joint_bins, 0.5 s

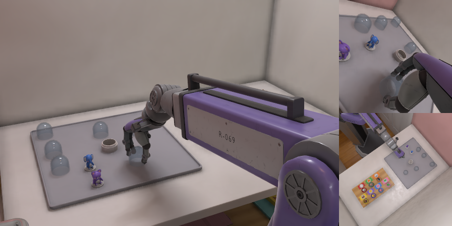R joints 32 79 29 13 -44 -21, 582 -288 45, 0 0 -100, 95 -31 0, 43, tips 15 15 122, 24 72 123, 6 73 123, -8 30 72, -17 31 63. Torso joints 641. Base. Camera 60 447 605, 44 -78 -43, -87 -49 0

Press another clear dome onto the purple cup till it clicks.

161 141 151 126 116 132 73 128 128 128 128 128 128 128 128 128 128 127 124 128 128 126 128 128 128 128
